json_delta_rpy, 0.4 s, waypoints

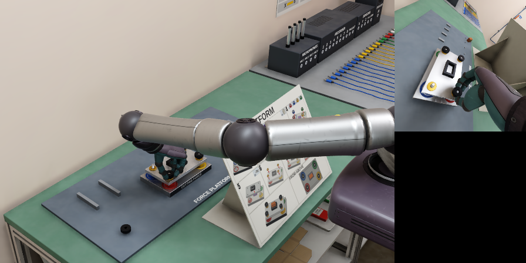R 628 141 71, 0 0 -100, -28 -96 0, 17, tips 9 29 124, 23 63 125, 5 61 125, -10 43 56, -22 41 51. Base. Camera -165 1018 951, 53 -67 -53, -78 -62 1

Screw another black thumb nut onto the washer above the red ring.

{"arm": {"position": {"x": -0.7, "y": -0.1, "z": 0.1}, "rotation": {"roll": -0.1, "pitch": 0.1, "yaw": 1.0}, "grip": 0.00, "thumb": {"thumb_x": 17.1, "thumb_y": 30.0, "thumb_z": -12.0}, "index": {"index_x": -2.7, "index_y": -15.6, "index_z": -6.0}, "middle": {"middle_x": 0.4, "middle_y": -11.1, "middle_z": -5.4}, "ring": {"ring_x": -0.2, "ring_y": 0.3, "ring_z": -0.2}, "little": {"little_x": 0.4, "little_y": 0.0, "little_z": 0.0}}}
